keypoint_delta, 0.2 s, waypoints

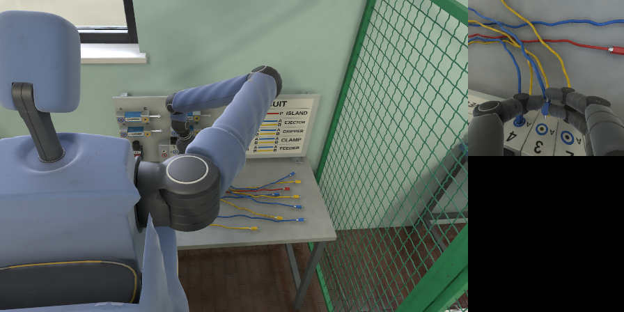R -122 1172 1231, 22 96 15, -96 24 -14, 2, tips 0 -14 158, 15 7 162, -15 14 160. Base. Camera 1289, 3 68 74, 100 -5 0

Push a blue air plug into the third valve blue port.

R499497519498502489507500491t500517489i500483488m500484491 B500500500
